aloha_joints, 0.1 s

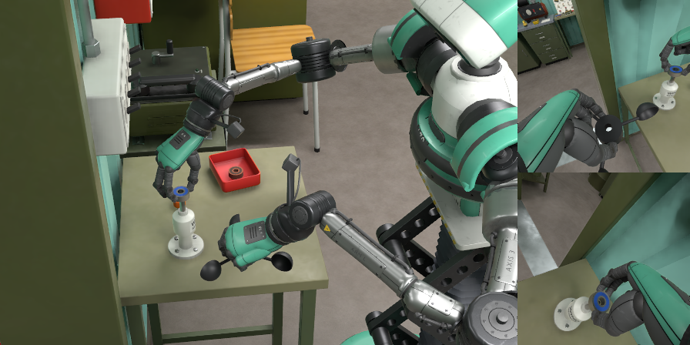R joints 65 38 -57 92 56 -68 18, 586 -108 164, 0 -1 -100, 88 47 0, 28, tips 15 26 124, 24 69 125, 6 70 125, -10 43 56, -22 42 51. L joints 54 64 -49 123 60 -62 63, 482 140 209, -2 -42 -91, -100 1 1, 26, tips 15 -20 124, 15 -75 125, 6 -46 63, -10 -43 56, -22 -42 51. Torso joints 286. Base. Camera 588 1137 1176, -10 -78 -62, -99 14 0
[0.936, 1.114, -0.861, 2.153, 1.053, -1.075, 1.094, 0.27, 0.015, -0.020, 0.124, 0.015, -0.075, 0.125, 0.006, -0.046, 0.063, -0.010, -0.043, 0.056, -0.022, -0.042, 0.051, 1.130, 0.655, -1.001, 1.610, 0.969, -1.186, 0.309, 0.29, 0.015, 0.026, 0.124, 0.024, 0.069, 0.125, 0.006, 0.070, 0.125, -0.010, 0.043, 0.056, -0.022, 0.042, 0.051, 0.286, 0.000, 0.000, 0.000]

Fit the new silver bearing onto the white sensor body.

[0.936, 1.115, -0.860, 2.154, 1.053, -1.075, 1.094, 0.10, 0.016, -0.035, 0.121, 0.016, -0.059, 0.123, 0.006, -0.046, 0.063, -0.010, -0.043, 0.056, -0.022, -0.043, 0.050, 1.118, 0.654, -1.005, 1.607, 0.960, -1.173, 0.309, 0.14, 0.018, 0.057, 0.113, 0.021, 0.052, 0.120, 0.006, 0.054, 0.119, -0.011, 0.042, 0.056, -0.021, 0.041, 0.051, 0.286, 0.000, 0.000, 0.000]
